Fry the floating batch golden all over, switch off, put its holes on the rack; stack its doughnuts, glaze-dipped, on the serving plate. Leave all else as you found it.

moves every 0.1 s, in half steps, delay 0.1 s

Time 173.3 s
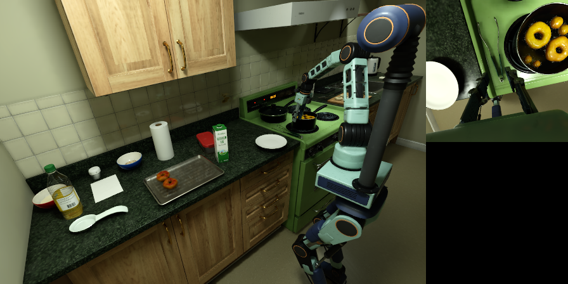C527 R635643595488598517583500556046e658535506

hold
hold
hold
hold
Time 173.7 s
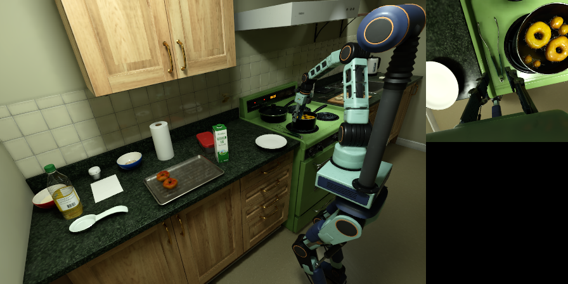C527 R635643595488598517583500556046e658535506

hold
hold
hold
hold
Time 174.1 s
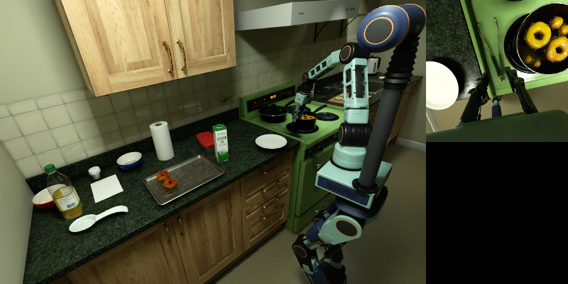C527 R635643595488598517583500556046e658535506

hold
hold
hold
hold
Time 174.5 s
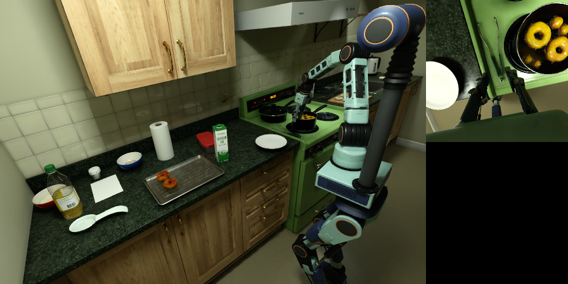C527 R635643595488598517583500556046e658535506

hold
hold
hold
hold
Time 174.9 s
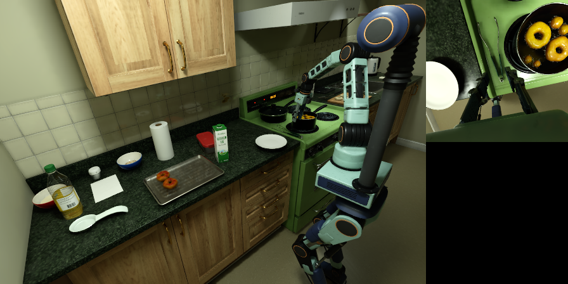C527 R635643595488598517583500556046e658535506

hold
hold
hold
hold
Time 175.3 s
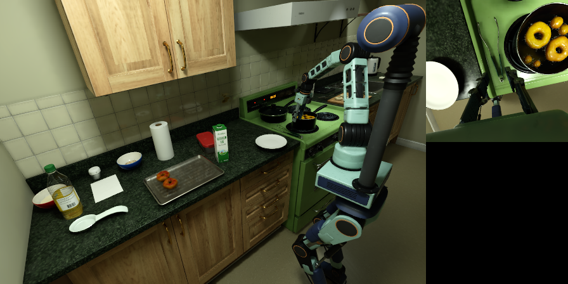C527 R635643595488598517583500556046e658535506

hold
hold
hold
hold
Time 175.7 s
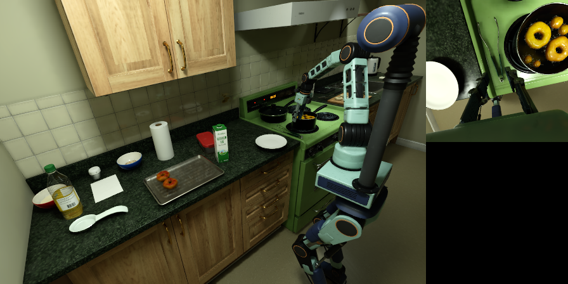C527 R635643595488598517583500556046e658535506

hold
hold
hold
hold
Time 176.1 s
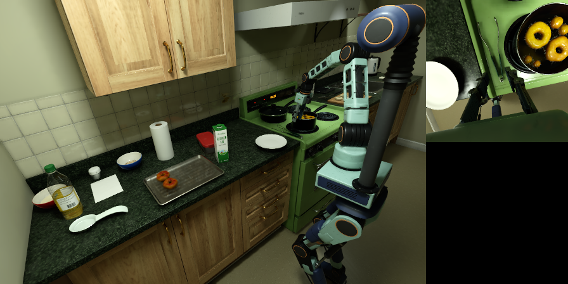C527 R635643595488598517583500556046e658535506

hold
hold
hold
hold
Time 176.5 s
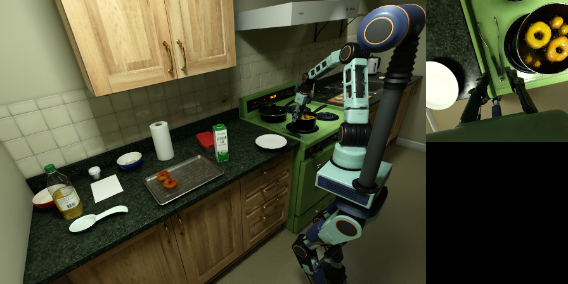C527 R635643595488598517583500556046e658535506

hold
hold
hold
hold
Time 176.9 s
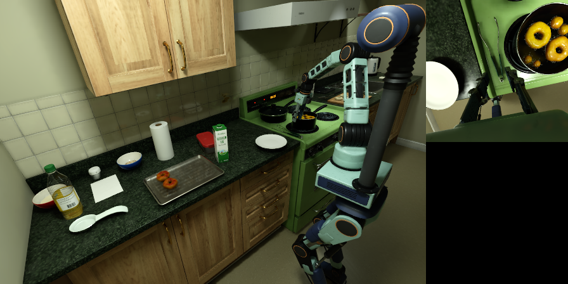C527 R635643595488598517583500556046e658535506

hold
hold
hold
hold
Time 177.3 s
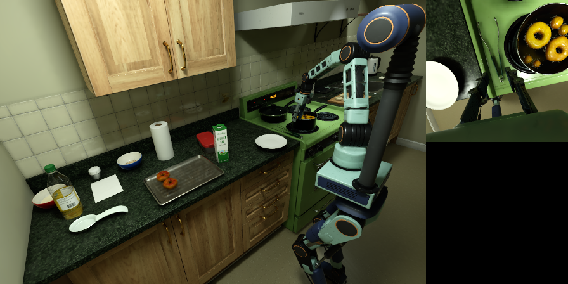C527 R635643595488598517583500556046e658535506

hold
hold
hold
hold
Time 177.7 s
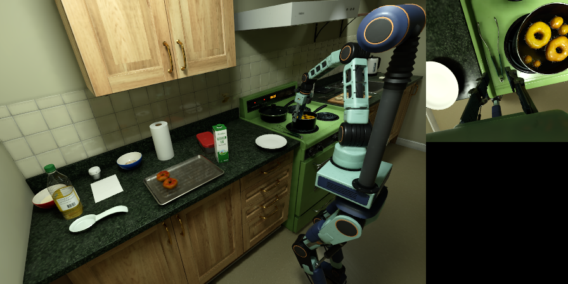C527 R635643595488598517583500556046e658535506

hold
hold
hold
hold
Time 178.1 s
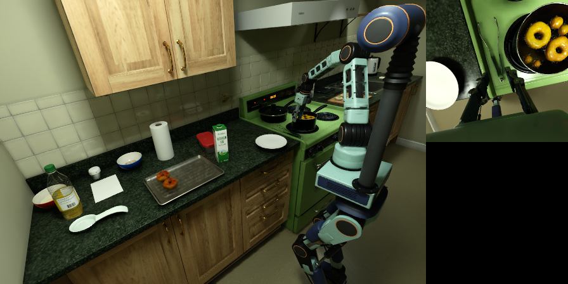C527 R635643595488598517583500556046e658535506

hold
hold
hold
hold
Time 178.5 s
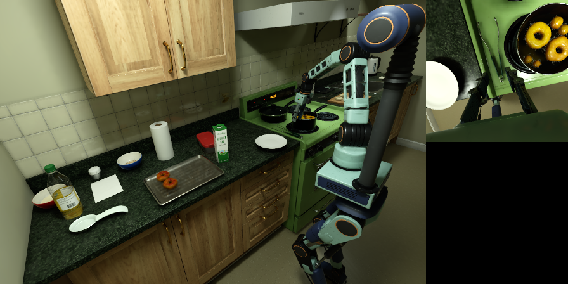C527 R635643595488598517583500556046e658535506

hold
hold
hold
hold
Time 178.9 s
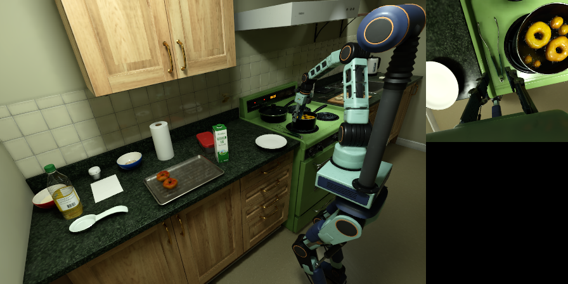C527 R635643595488598517583500556046e658535506

hold
hold
hold
hold
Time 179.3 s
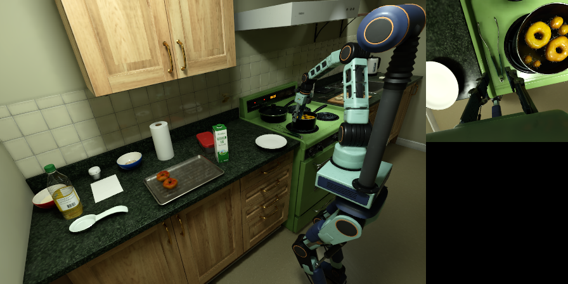C527 R635643595488598517583500556046e658535506

hold
hold
hold
hold
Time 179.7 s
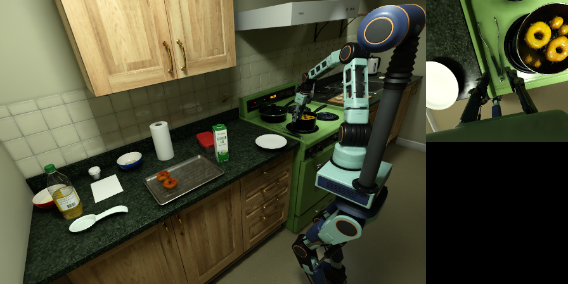C527 R635643595488598517583500556046e658535506

hold
hold
hold
hold
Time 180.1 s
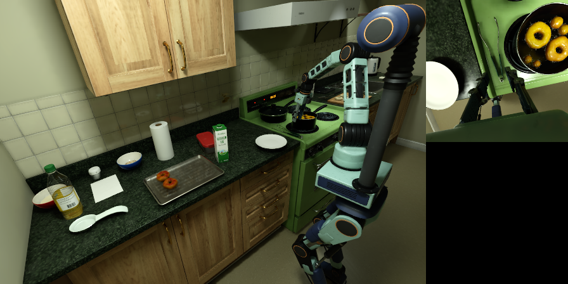C527 R635643595488598517583500556046e658535506

hold
hold
hold
hold
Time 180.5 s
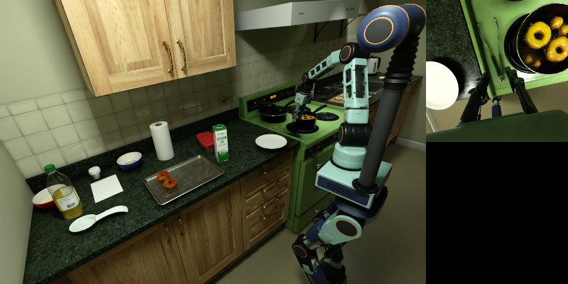C527 R635643595488598517583500556046e658535506

hold
hold
hold
hold
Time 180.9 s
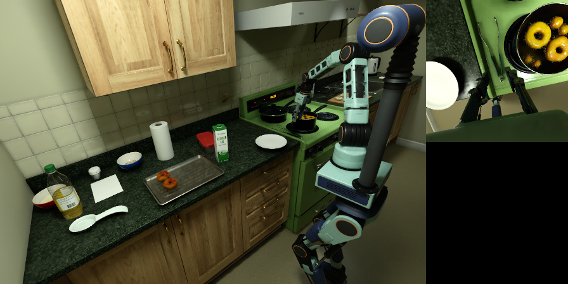C527 R635643595488598517583500556046e658535506

hold
hold
R500520502
R497540504502500500500
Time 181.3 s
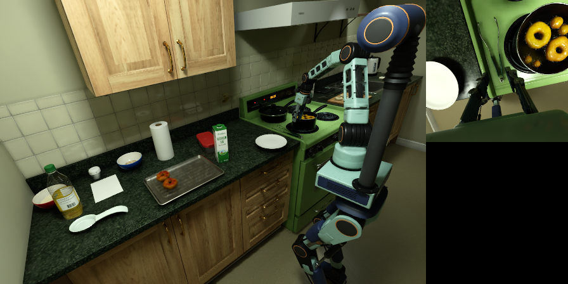C527 R635645595488598517583500556046e658535507

R496558507504502501500e511518525
R496566507504502503500e512522531
R496572507e509524535
R496568507504500501500
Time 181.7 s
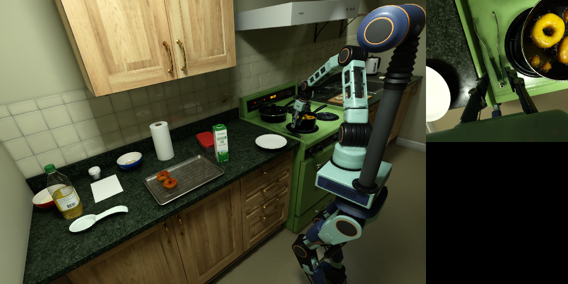C527 R634659597487597519583501556046e660540513

R497558504504500501500
R498548500
R500540500
R500534500
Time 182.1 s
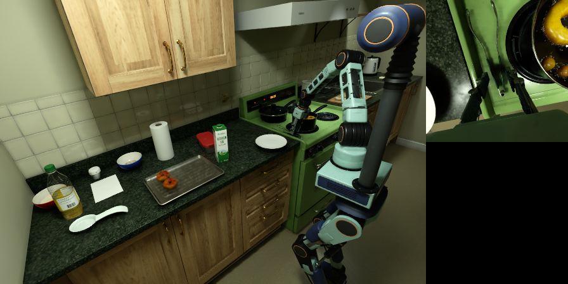C527 R634670597486597520583500556046e660544519

R500518500
hold
hold
R500500500500500500467
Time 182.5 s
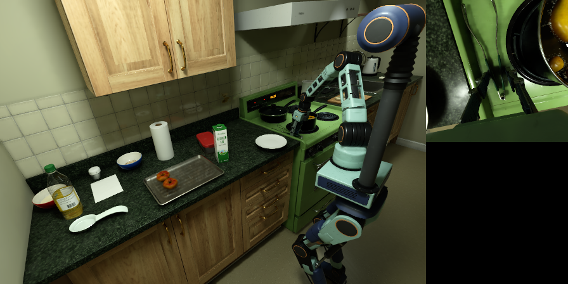C527 R634673597486597520583500556046e660545520

hold
hold
hold
hold
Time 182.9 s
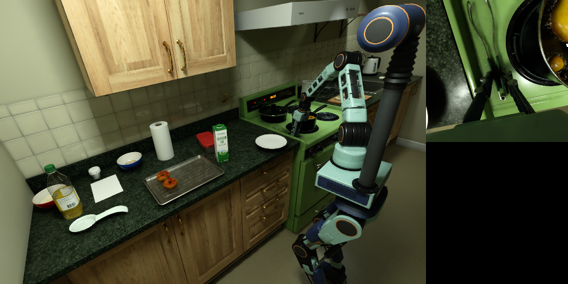C527 R634673597486597520583500556017e660546520

hold
hold
R500500500500500500496
hold
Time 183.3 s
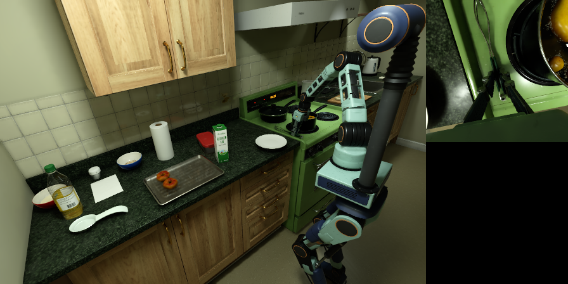C527 R634673597486597520583500556016e660546520

hold
hold
hold
R500474500
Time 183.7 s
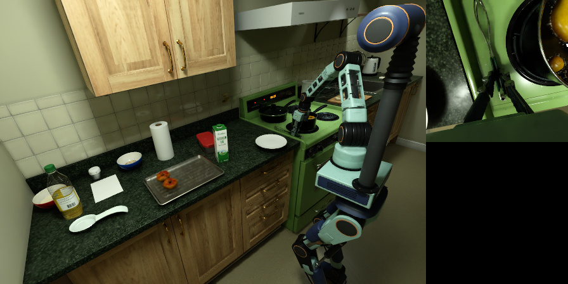C527 R634673597486597520583500556016e660546520

R500450498
R506432493499496494500
R513430488497490485500
R519432488497484477500
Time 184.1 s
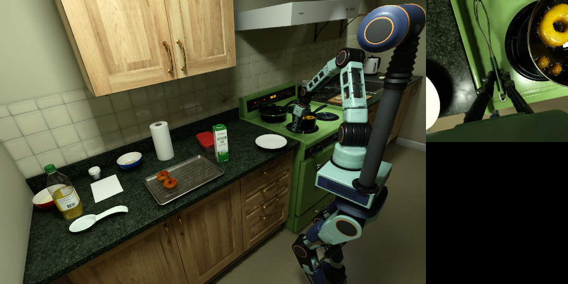C527 R635660596491598519581496559016e658540513

R525438489496478471500
R526440491496478469500
R526440495497478467500
R522440501497478467500
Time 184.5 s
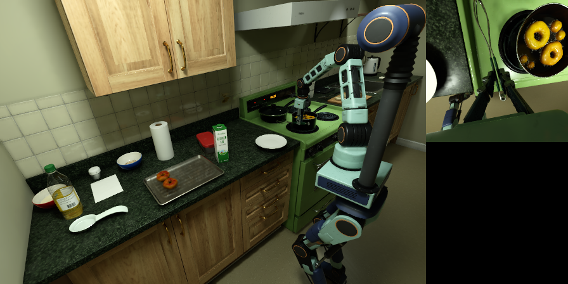C527 R641646594510598517567480571016e651535507

R522440504494478468500
R518436510496480469500
R518438514496480469500
R517438516497478467500
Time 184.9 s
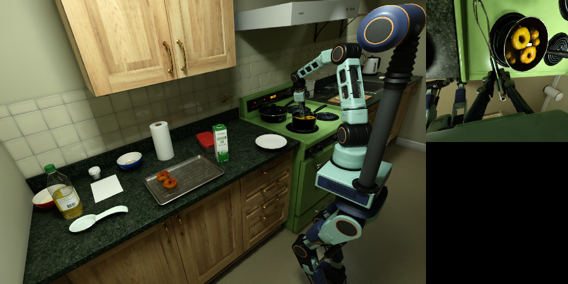C527 R645632596531594518549469581016e646534505

R516440520497478467500
R516440522497478467500
R514442523496480469500
R511444527496480469500
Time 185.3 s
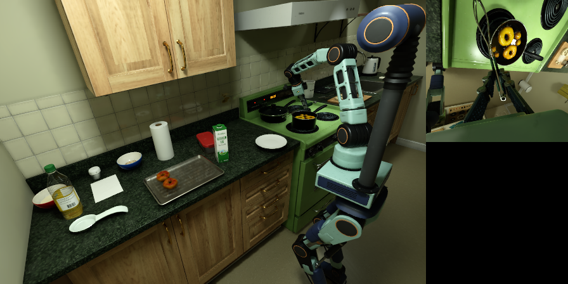C527 R648619600550584522526462589016e642534506

R508446528497478467500e488508510
R506448528499478467500
R504452527498478469500
R501456527497478467500
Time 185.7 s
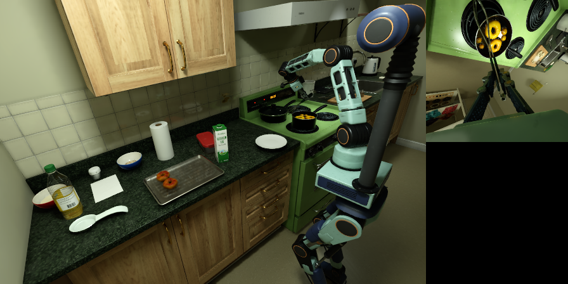C527 R650608606564571530501460592016e639536508

R499460526497480467500
R499464526497480467500
R497468524496478469500
R494476521496478469500
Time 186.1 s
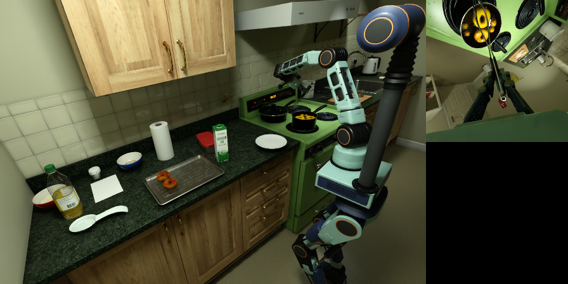C527 R649600612574554539477466591016e635537509

R492480519498478469512
R488486516496478469500
R489490512496478469500
R491504506496480469500
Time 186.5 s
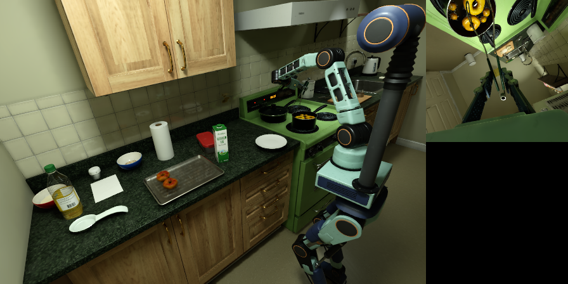C527 R647596615578537550455476586029e632538509

R496516501497482473497
R507532497499488484500
R518538493499496494490
R513528495500500500504
